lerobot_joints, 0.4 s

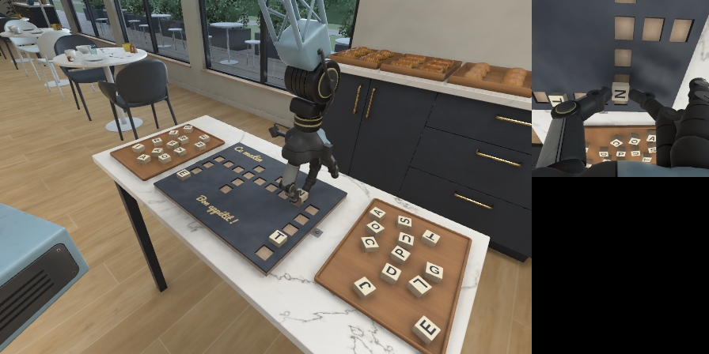R joints 29 39 -1 112 0 28 -8, 588 -301 64, 0 -1 -100, 93 -37 1, 27, tips 0 -26 176, 30 115 165, 0 24 178, -30 115 165. Torso joints 547. Camera 58 -404 485, 76 29 -58, 36 -93 1
{"j1.pos": 28.6, "j2.pos": 39.3, "j3.pos": -1.1, "j4.pos": 112.5, "j5.pos": 0.3, "j6.pos": 27.9, "j7.pos": -8.2, "grip.pos": 18, "thumb_x.pos": 0.0, "thumb_y.pos": -26.4, "thumb_z.pos": 175.8, "index_x.pos": 30.3, "index_y.pos": 115.3, "index_z.pos": 164.7, "middle_x.pos": 0.0, "middle_y.pos": 23.8, "middle_z.pos": 177.8, "ring_x.pos": -30.3, "ring_y.pos": 115.3, "ring_z.pos": 164.6, "t1.pos": 547.3}

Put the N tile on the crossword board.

{"j1.pos": 28.5, "j2.pos": 39.7, "j3.pos": -0.6, "j4.pos": 111.9, "j5.pos": 0.4, "j6.pos": 28.3, "j7.pos": -8.3, "grip.pos": 8, "thumb_x.pos": 0.0, "thumb_y.pos": -25.1, "thumb_z.pos": 176.0, "index_x.pos": 30.3, "index_y.pos": 115.1, "index_z.pos": 164.8, "middle_x.pos": 0.0, "middle_y.pos": 20.5, "middle_z.pos": 176.5, "ring_x.pos": -30.3, "ring_y.pos": 115.2, "ring_z.pos": 164.7, "t1.pos": 547.3}
